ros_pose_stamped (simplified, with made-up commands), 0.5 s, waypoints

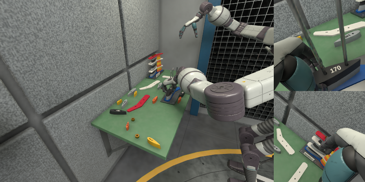R 712 -358 1266, 0 1 -100, 99 17 0, 119, tips 22 -14 152, 34 130 154, 9 130 154. L 739 82 875, 2 -24 -97, -100 1 -2, 32, tips 22 -33 153, 34 -85 154, 10 -85 154. Base. Camera 462 1007 1422, 48 -73 -49, -85 -51 -8
right_pose: {position: {x: 0.7117, y: -0.3576, z: 1.2657}, orientation: {x: -0.643, y: -0.766, z: -0.001, w: 0.004}}
right_gripper: {position: 0.1190}
right_thumb: {thumb_x: 0.0216, thumb_y: -0.0140, thumb_z: 0.1518}
right_index: {index_x: 0.0337, index_y: 0.1299, index_z: 0.1535}
right_middle: {middle_x: 0.0088, middle_y: 0.1298, middle_z: 0.1544}
left_pose: {position: {x: 0.7387, y: 0.0823, z: 0.8753}, orientation: {x: 0.699, y: -0.705, z: 0.092, w: 0.079}}
left_gripper: {position: 0.0318}
left_thumb: {thumb_x: 0.0221, thumb_y: -0.0330, thumb_z: 0.1529}
left_index: {index_x: 0.0338, index_y: -0.0852, index_z: 0.1544}
left_middle: {middle_x: 0.0097, middle_y: -0.0852, middle_z: 0.1542}
base: {forward: 0.0000, left: 0.0000, turn_left: 0.000}

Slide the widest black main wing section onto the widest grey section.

right_pose: {position: {x: 0.7120, y: -0.3579, z: 1.2659}, orientation: {x: -0.643, y: -0.766, z: -0.001, w: 0.004}}
right_thumb: {thumb_x: 0.0214, thumb_y: -0.0140, thumb_z: 0.1518}
right_index: {index_x: 0.0336, index_y: 0.1293, index_z: 0.1539}
right_middle: {middle_x: 0.0089, middle_y: 0.1299, middle_z: 0.1543}
left_pose: {position: {x: 0.7386, y: 0.0822, z: 0.8751}, orientation: {x: 0.699, y: -0.705, z: 0.091, w: 0.078}}
left_gripper: {position: 0.0474}
left_thumb: {thumb_x: 0.0216, thumb_y: -0.0235, thumb_z: 0.1530}
left_index: {index_x: 0.0331, index_y: -0.0933, index_z: 0.1544}
left_middle: {middle_x: 0.0096, middle_y: -0.0928, middle_z: 0.1542}
base: {forward: 0.0001, left: -0.0001, turn_left: 0.000}
